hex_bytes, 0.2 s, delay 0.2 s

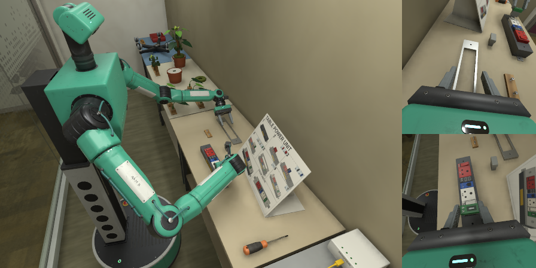R 65 848 814, -23 71 67, 95 0 32, 43. L 134 893 1238, 26 56 -79, -95 -2 -32, 60. Base. Camera 942, -3 62 78, 100 4 0

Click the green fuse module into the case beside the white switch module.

7F87FD81D800800800B22800800800800800800741800800800
